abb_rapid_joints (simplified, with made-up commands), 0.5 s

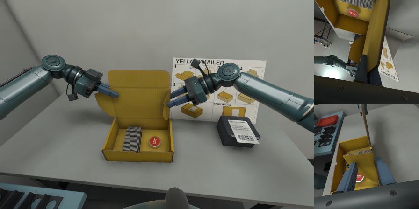R joints 77 33 -74 84 127 -58 -58, 504 9 185, -10 86 -50, 99 10 -2, 40. L joints 59 59 -48 88 127 -75 118, 500 218 200, 8 -86 -50, 99 10 -3, 2. Torso joints 340. Base. Head 7 39. Camera 114 11 479, 77 10 -63, 12 -99 0
T_ROB_R: MoveAbsJ [76.5,33.2,-74.5,84.3,126.7,-58.3,-58.1], v10, fine, tool0;
T_ROB_R: g_MoveTo 39.7;
T_ROB_L: MoveAbsJ [59.4,59.1,-48.4,88.3,127.2,-74.9,117.8], v10, fine, tool0;
T_ROB_L: g_MoveTo 2.3;
Set_torso [340.1];
Set_base [0.0,0.0,0.0];
Set_head [7.0,39.0];

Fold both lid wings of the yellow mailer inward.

T_ROB_R: MoveAbsJ [77.5,27.9,-75.0,79.3,125.9,-58.2,-57.8], v60, fine, tool0;
T_ROB_R: g_MoveTo 8.1;
T_ROB_L: MoveAbsJ [59.4,59.1,-48.4,88.7,127.0,-74.5,118.2], v10, fine, tool0;
T_ROB_L: g_MoveTo 0.3;
Set_torso [339.2];
Set_base [-0.1,-0.3,0.0];
